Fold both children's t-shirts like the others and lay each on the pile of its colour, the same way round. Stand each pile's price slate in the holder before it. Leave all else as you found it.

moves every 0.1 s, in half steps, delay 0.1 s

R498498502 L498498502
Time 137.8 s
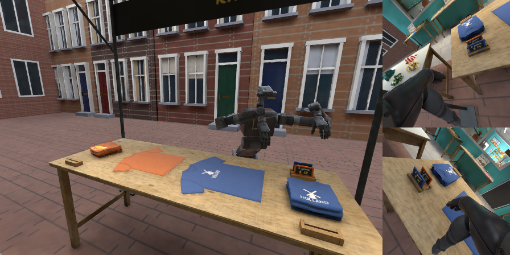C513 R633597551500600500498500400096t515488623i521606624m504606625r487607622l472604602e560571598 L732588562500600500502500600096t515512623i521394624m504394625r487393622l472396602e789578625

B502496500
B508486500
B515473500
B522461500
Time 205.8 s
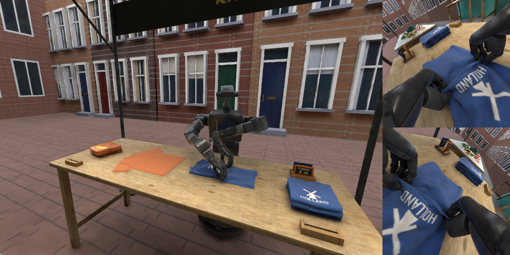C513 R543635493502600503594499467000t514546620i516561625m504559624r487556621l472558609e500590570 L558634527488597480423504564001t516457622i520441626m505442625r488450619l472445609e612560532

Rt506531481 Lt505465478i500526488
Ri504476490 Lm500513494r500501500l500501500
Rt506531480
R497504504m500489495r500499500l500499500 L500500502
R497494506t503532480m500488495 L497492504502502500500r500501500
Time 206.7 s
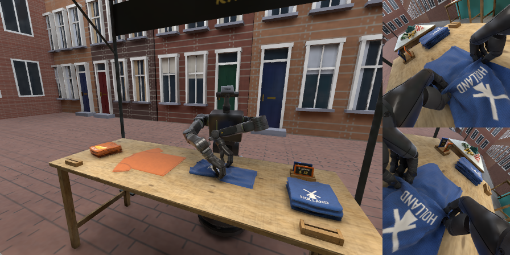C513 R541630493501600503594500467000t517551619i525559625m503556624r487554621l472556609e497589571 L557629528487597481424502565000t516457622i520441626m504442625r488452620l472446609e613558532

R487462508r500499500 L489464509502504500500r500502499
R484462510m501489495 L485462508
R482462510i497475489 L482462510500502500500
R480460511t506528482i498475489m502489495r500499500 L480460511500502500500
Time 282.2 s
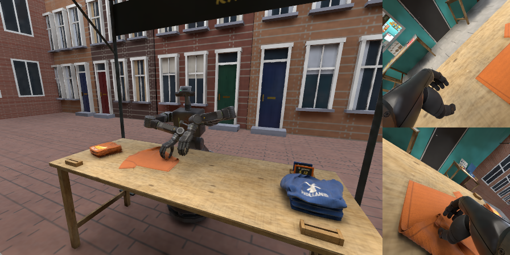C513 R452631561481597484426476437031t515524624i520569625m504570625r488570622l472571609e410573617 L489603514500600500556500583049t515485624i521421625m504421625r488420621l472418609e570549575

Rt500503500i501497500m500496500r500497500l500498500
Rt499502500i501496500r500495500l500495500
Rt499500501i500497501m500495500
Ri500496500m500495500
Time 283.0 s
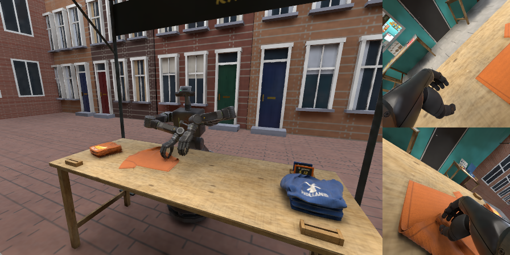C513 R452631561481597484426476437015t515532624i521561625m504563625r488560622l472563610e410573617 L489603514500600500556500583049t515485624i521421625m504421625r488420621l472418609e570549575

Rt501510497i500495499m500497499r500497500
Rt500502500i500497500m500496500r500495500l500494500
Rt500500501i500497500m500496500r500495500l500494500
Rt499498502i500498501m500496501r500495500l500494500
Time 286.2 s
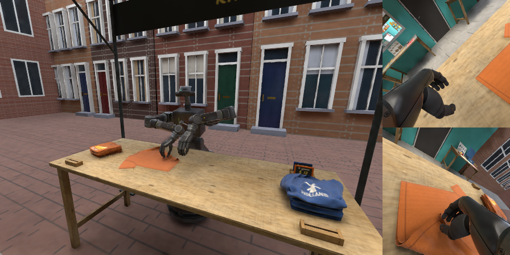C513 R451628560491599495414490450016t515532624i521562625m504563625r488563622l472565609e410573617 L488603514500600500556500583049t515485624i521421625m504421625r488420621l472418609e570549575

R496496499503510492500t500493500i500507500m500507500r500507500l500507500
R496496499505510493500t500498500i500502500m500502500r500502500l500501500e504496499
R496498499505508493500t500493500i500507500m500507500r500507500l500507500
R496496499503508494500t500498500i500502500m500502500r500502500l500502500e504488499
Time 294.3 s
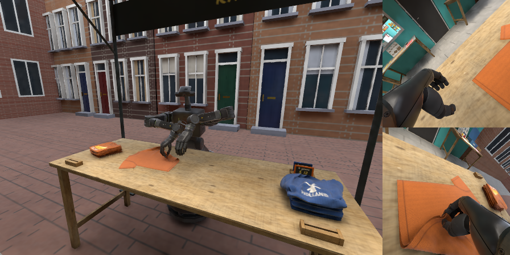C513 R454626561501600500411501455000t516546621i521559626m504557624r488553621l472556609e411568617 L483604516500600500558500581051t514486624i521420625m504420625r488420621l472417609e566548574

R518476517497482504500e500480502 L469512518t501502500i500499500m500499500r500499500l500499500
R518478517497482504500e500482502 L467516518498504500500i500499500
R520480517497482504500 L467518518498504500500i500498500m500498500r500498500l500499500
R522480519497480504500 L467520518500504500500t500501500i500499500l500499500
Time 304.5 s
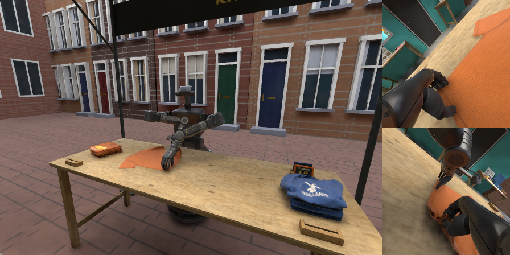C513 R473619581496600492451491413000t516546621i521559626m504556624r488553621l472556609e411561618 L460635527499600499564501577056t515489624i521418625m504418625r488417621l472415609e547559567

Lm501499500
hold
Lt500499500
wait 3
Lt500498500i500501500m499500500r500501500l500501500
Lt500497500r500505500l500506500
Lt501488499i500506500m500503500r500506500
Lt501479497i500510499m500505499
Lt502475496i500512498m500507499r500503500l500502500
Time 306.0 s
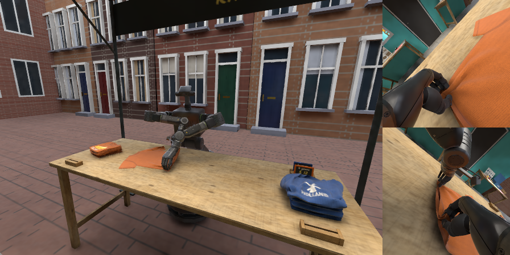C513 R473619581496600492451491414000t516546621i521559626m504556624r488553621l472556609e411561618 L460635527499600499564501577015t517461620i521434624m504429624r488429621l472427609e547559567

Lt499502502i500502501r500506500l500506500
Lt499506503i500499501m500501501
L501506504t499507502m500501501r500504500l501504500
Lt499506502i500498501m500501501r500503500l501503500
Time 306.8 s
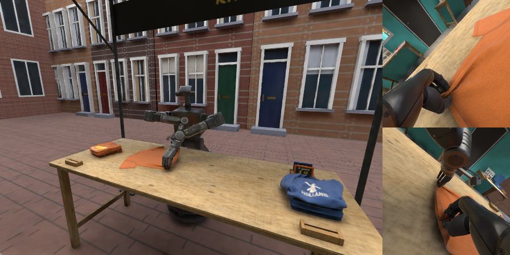C513 R473619581496600492451491413000t516546621i521559626m504556624r488553621l472556609e411561618 L460635527499600499564501577017t516466623i521435624m504433624r488436621l473434609e547560567

Lt501488497i500507499m500503500
Lt502483494i500510498m500505499r500502500l500502500
Lr500502500
L501504504t501490496i500506498m500504499r500503500l500503500
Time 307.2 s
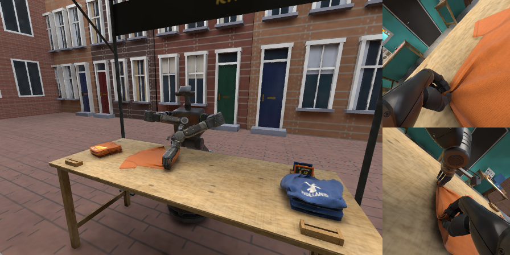C513 R473619581496600493451491414000t516546621i521559626m504556624r488553621l472556609e411561618 L460635527499600499564501577002t517456620i521441624m504437623r488438621l472436609e547560567

hold
Li499507498m500503500
L500506502r500501500l500501500
Lt500490497m500503500r500501500l500501500
Li500508498r500502500
Lt501489496l500502500
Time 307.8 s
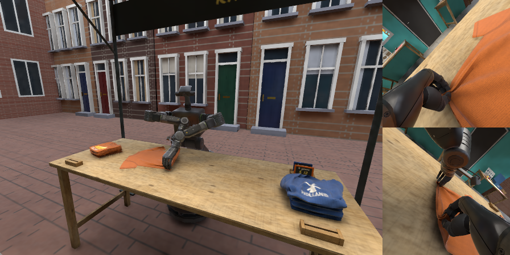C513 R473619581496600492451491413000t516546621i521559626m504556624r488553621l472556609e411561618 L460635527499600499564501577000t517456621i521441624m504440624r488442621l472439609e547560567

Li500509497m500503499r500502500
L501506504t501488495i499510497m500504499l500502500
hold
Lr500501500
Ll500501500
Lt501487495i500511497r500501500
hold
Lm500504499r500501500
Lt501486494i500511496r500501500l500501500
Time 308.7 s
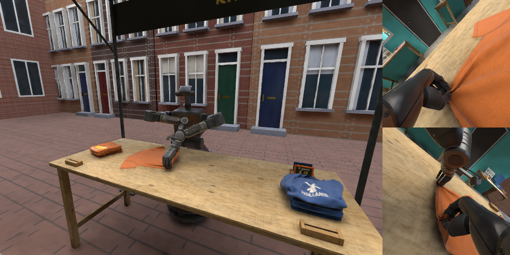C513 R473619581496600492451491413000t516546621i521559626m504556624r488553621l472556609e411561618 L460635527499600499564501577000t517456622i521442625m504442625r488446621l472444609e547560567

Li500512496r500502500
Ll500501500
hold
Lt501485494m501504499
Ll501501500
hold
Li499513495m500505498r500501500
Ll500501500
hold
hold
hold
hold
hold
hold
hold
hold
hold
hold
hold
hold
hold
hold
hold
hold
Lt500485493
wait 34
R506494501498496500500 L502494502500502498500
R514490498498494502500 L504478503500502500500
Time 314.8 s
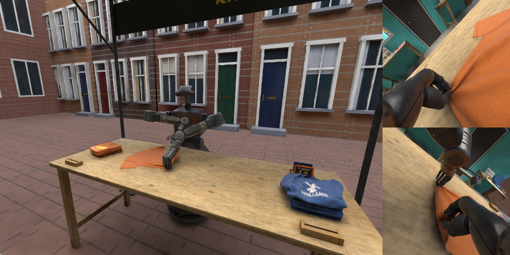C513 R474619581496600492451491413000t516546621i521559626m504556624r488553621l472556609e411561618 L460635527499600499564501577000t517456622i522441625m504442625r488447621l473445609e548559567

R519484497498494502500 L504460501498502502500
R521482497498494502500 L504450499498502502500
R523478497496492501500 L504444499498504502500
R523476495496490501500e516480498 L504442499496504501500
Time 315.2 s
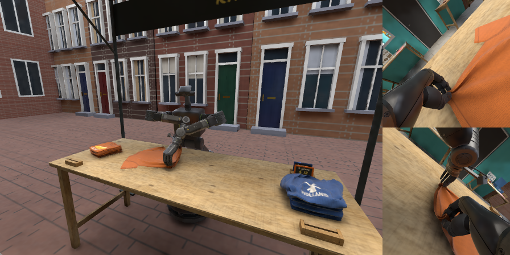C513 R478616579495599490456489411000t516546621i521559626m504556624r488553621l472556609e414559617 L461626527498600498565503576000t517456622i522441625m504443625r488447621l473445609e551556568

R521470493496490501500 L506438497496504501500e519476509
R519464493494490501500 L509436495495504503500e517476508
R519456491492490501500 L509428491495504505500e521476509
R519448491492488503500e506482503 L509426491495504505500e523478511
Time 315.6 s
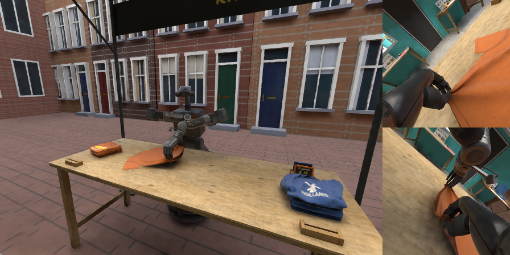C513 R483608577495599485463484408000t516546621i521559626m504556624r488553621l472556609e417554618 L463611525495600494568507573000t517456622i522441625m504443625r488447621l473445609e555551570

R519440491492488503500e509472505 L512424490493504505500e521478511
R518434488492488503500 L514424488493504505500e523482511
R520422487490488503500e510450514 L514416486493504507500e521482511
R520422489490488503500e511438522 L514418488493504507500e521484511
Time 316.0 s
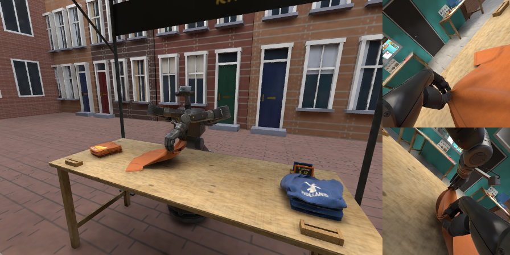C513 R487596574494598479471478407000t516546621i521559626m504556624r488553621l472556609e419547620 L465597522491599491569513571000t517456622i522441625m504443625r488447621l473445609e560547573

R518418486488486502500e511440524 L514416486493506507500e519486511
R518416486488486502500e509448521 L514414486493506507500e516486512
R518418486490488503500e513446526 L516416484493504507500
R520418485490488503500e512446528 L516416484493504507500
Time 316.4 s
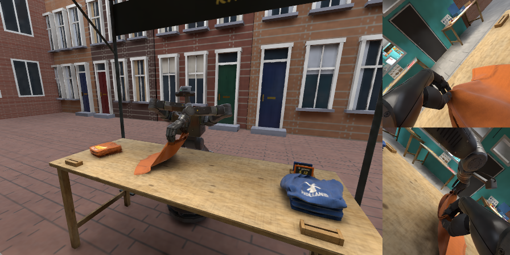C513 R491577570494595470481470407000t516546621i521559626m504556624r488553621l472556609e421535625 L469578518485598485571521568000t517456622i522441625m504443625r488447621l473445609e563543575

R520422485490488503500e516452527 L518420484493504505500
R520424485490490501500e518452529 L518422484493504505500
R520426485490492501500e523458525 L518424484495502507500
R522424485488492500500e519468521 L518422484495502507500
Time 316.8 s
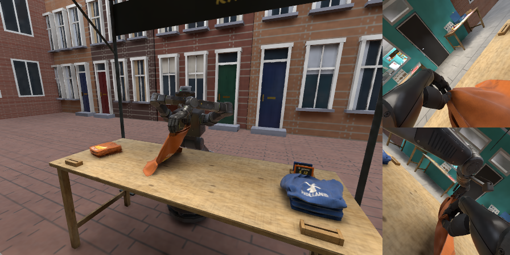C513 R495564566495593464487464408000t516546621i521559626m504556624r488553621l472556609e425525631 L472565514481597482571526565000t517456622i522441625m504443625r488447621l473445609e565541577

R522428487488490500500e523466523 L520426485495502505500
R520426487488492500500e523466525 L520426485493502505500
R518426486490492501500e522474519 L518428486493502507500
R518430486490492501500e519486509 L518430488493504505500
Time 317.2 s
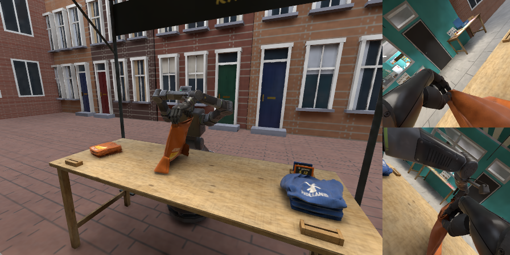C513 R500547562497590457494457410000t516546621i521559626m504556624r488553621l472556609e429519635 L477548510476595478571533562000t517456622i522441625m504443625r488447621l473445609e565538578

R518432488490492501500e520484513 L518432488495504505500
R518434490490492501500e525476522 L516434488495502505500
R515436492492494501500e525478522 L516436490495500505500
R515434492492494499500e524484514 L515436492495500505500
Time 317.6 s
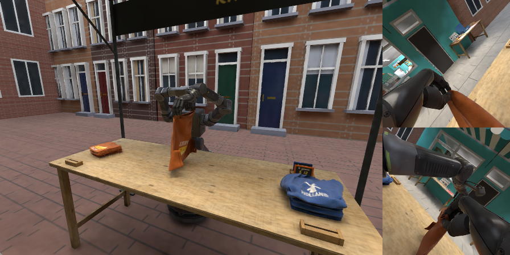C513 R504534559498587451498451413000t516546621i521559626m504556623r488553621l472556609e433514639 L480535507472593476571537560000t517456622i522441625m504443625r488447621l473445609e563536579

R513438494494496499500 L513438494
R513444494494496499500 L511442493497500504500
R511448493 L511446495495500503500
R509450495496498499500 L511452495
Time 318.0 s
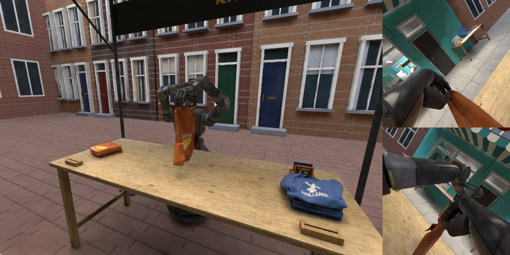C513 R507524557500586449500449414000t516546621i521559626m504556623r488553621l472556609e438513640 L483525505470592474570540560000t517456622i522441625m504443625r488447621l473445609e558532580

R508454499496498499500 L508454497498500502500
R506460499496498499500 L506460497498500502500
R504476501 L504474501
hold
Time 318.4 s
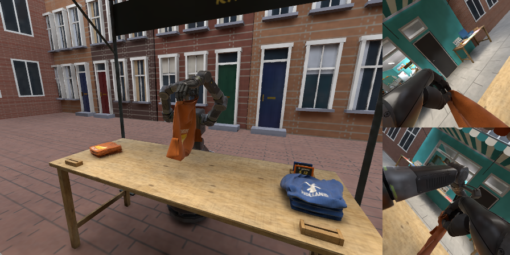C513 R509517556501585447501447415000t516546621i521559626m504556623r488553621l472556609e441513640 L484518504469591473570541559000t517456622i522441625m504443625r488447621l473445609e554530580

R499498504498500500500
R497498504
hold
hold
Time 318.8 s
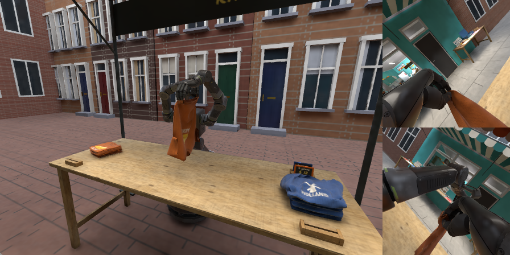C513 R508517556501585447501447415000t516546621i521559626m504556623r488553621l472556609e441513641 L484518504469591473570541559000t517456622i522441625m504443625r488447621l473445609e554530580

hold
hold
hold
hold
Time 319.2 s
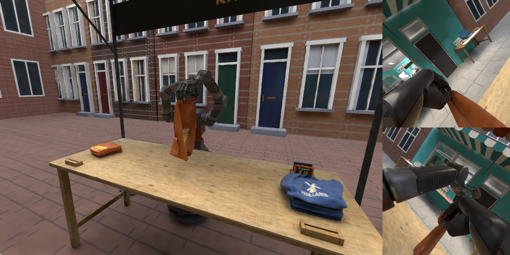C513 R508517556501585447501447415000t516546621i521559626m504556623r488553621l472556609e441513641 L484518504469591473570541559000t517456622i522441625m504443625r488447621l473445609e554530580

hold
hold
hold
hold
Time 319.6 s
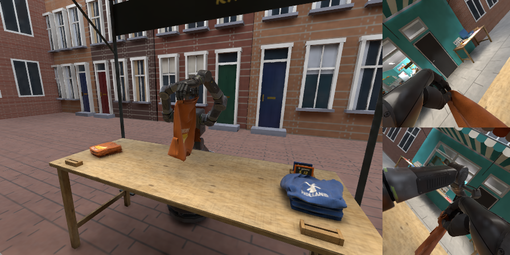C513 R508517556501585447501447415000t516546621i521559626m504556623r488553621l472556609e441513641 L484518504469591473570541559000t517456622i522441625m504443625r488447621l473445609e554530580

hold
hold
hold
hold
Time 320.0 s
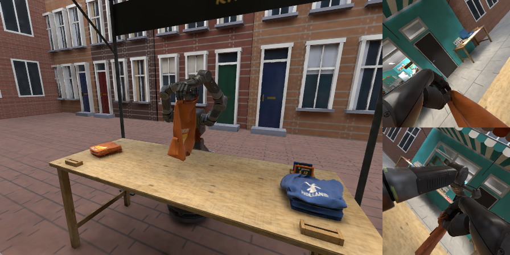C513 R508517556501585447501447415000t516546621i521559626m504556623r488553621l472556609e441513641 L484518504469591473570541559000t517456622i522441625m504443625r488447621l473445609e554530580

hold
hold
hold
hold
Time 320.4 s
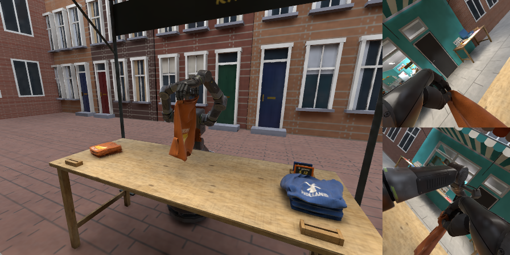C513 R508517556501585447501447415000t516546621i521559626m504556623r488553621l472556609e441513641 L484518504469591473570541559000t517456622i522441625m504443625r488447621l473445609e554530580

hold
R489506509502502500500 L491506509
R480516513502504500500 L482514516500502502500
R471524516502504500500e473496506 L475520521
R469526518504504501500e473494508 L473520520
R467528520504506501500 L471524522
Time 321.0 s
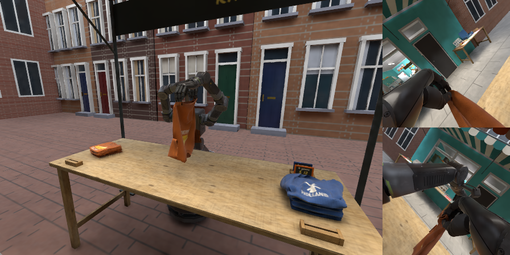C513 R504521558499585448499448415000t516546621i521559626m504556623r488553621l472556609e436512642 L481522507468591473570542558000t517456622i522441625m504443625r488447621l473445609e557532580

R465530519504506499500 L471526522500502502500e516506500
R465534521504506499500 L468532524500504500500
R463534521506506499500 L464532523
R460536523506504497500 L460536523500502498500
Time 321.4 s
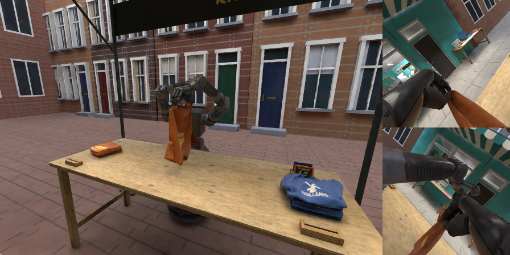C513 R497529562498587451495451413000t516546621i521559626m504556623r488553621l472556609e428512643 L474529511468591474571542557000t517456622i522441625m504443625r488447621l473445609e559533580

R458538522507504495500 L460538525502502498500
R457542522506504497500 L458540524502504498500
R457542522506506497500 L458540524
R456544524508506497500e458506508 L456544524500504498500
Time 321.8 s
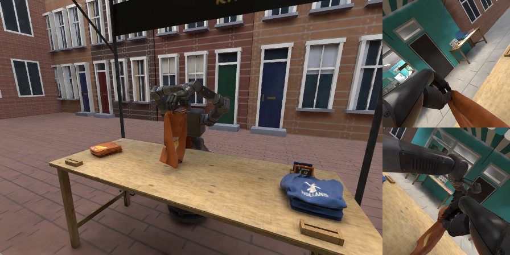C513 R489537566499589454491454411000t516546621i521559626m504556623r488553621l472556609e418514644 L466536515468591475572540556000t517456622i522441625m504443625r488447621l473445609e559535578

R454546526508504497500e456508510 L454546526
R452546526506504497500e454510512 L452548526502504498500
R450550525507506495500 L450550527503504496500
R452550526509506495500 L450550527e475502492
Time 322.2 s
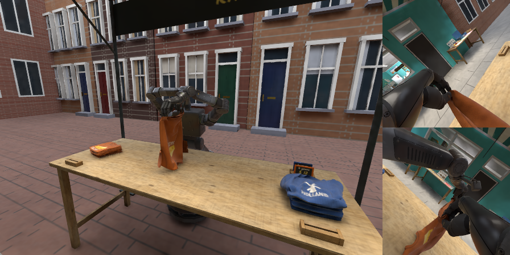C513 R480547571499591459487459410000t516546621i521559626m504556623r488553621l472556609e409516646 L457546519469592477574539555000t517456622i522441625m504443625r488447621l473445609e556536577

R450552527509506495500 L450552527500504498500e477500495
R450550527508506497500 L450552527502504498500
R450550527509506495500 L448552527502504498500
R450554527509506495500 L446556527502504498500
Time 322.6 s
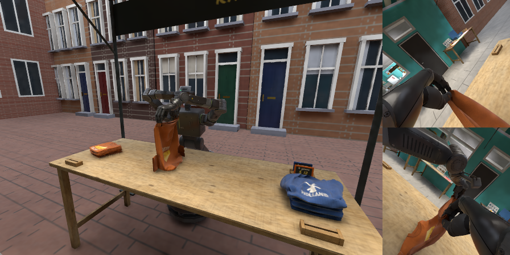C513 R469559576501594465481466408000t516546621i521559626m504556623r488553621l472556609e399520648 L445559525470593479576537553000t517456622i522441625m504443625r488447621l473445609e551537575

R448554527509506495500 L446556527500504498500
R446554527509506495500 L448556527501504496500
R448554527509506495500e455526522 L448554527e458504494
R447554529507506495500 L447554529502504498500e454506496
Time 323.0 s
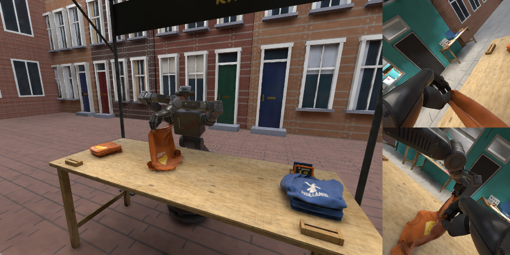C513 R458571581504595470476472407000t516546621i521559626m504556623r488553621l472556609e389526651 L435571530471594481578534552000t517456622i522441625m504443625r488447621l473445609e543539574

R447554529507508493500 L447552529502506498500
R448554527505508491500 L450552527502506498500
R450556525505508491500 L450556525501504496500
R450554525505508491500 L450554525501504496500
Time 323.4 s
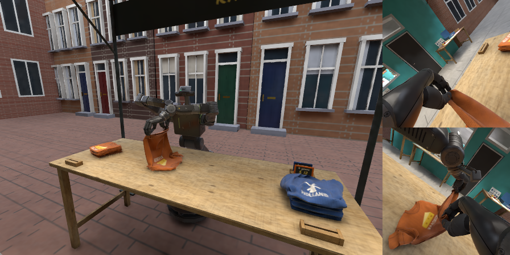C513 R447583587508596474470477408000t516546621i521559626m504556623r488553621l472556609e380533656 L424583535473595483581532549000t517456622i522441625m504443625r488447621l473445609e534542573

R450554527507510491500 L452554528500506498500
R450552525507508491500t502513494 L452554528502506498500e454522500
R452552526505508493500 L454550526502506498500e449520501
R454552526505508493500e462542539 L454548526500504498500
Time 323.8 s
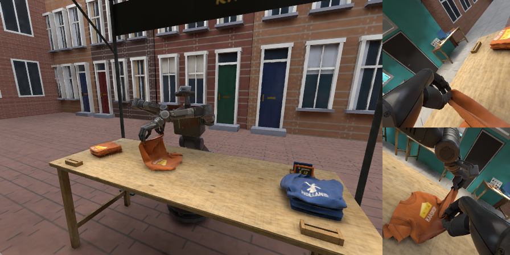C513 R437594592513597477463483409000t516546621i521559626m504556623r488553621l472556609e371542663 L413594540474595486583530546000t517456622i522441625m504443625r488447621l473445609e524546573

R454552524505508493500e466540542 L456552524500504498500
R455548522505508493500e468540544 L454548524500506498500
R457548522505508493500e470542544 L457548522502504498500
R458544522505506493500e473542547 L458544522502504498500
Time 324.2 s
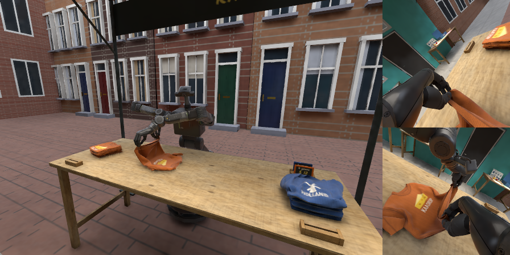C513 R428603596517596479457488410000t516546621i521559626m504556623r488553621l472556609e364551672 L405603545475596487585528544000t517456622i522441625m504443625r488447621l473445609e514551574

R458546522505506493500e477542547 L460546523500504498500
R459544520505508493500e479538548 L461544521500504498500
R461542519503508492500e481532548 L463540519500504498500
R463540519503506492500 L465538519500504500500
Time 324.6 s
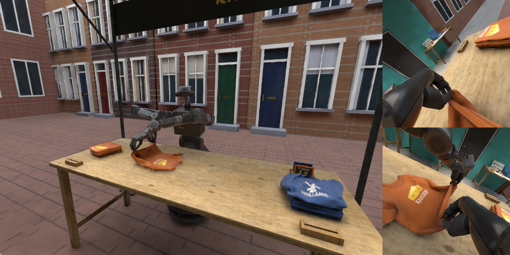C513 R418614601522596482452494412000t516546621i521559626m504556623r488553621l472556609e360558682 L395614549477597489587526542000t517456622i522441625m504443625r488447621l473445609e504558576

R465538519501504494500 L465536519500504500500e462542513
R467534520501506494500 L467536520500504500500e466552511
R467534518501506494500 L469534516500504500500e468556512
R469530516501504494500 L472528514500504500500e470552514
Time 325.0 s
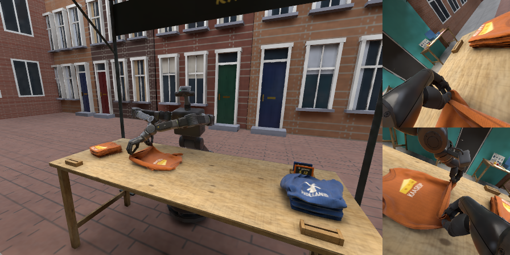C513 R412621604525595482449497414000t516546621i521559626m504556623r488553621l472556609e358564692 L389621553477597490588525539000t517456622i522441625m504443625r488447621l473445609e498567578

R472528514501504496500 L474528515e470554514
R476524513501504496500 L476526515500502500500e471548516
R478522511501504496500 L480522513500502500500e475542517
R487512508 L489510509500502500500
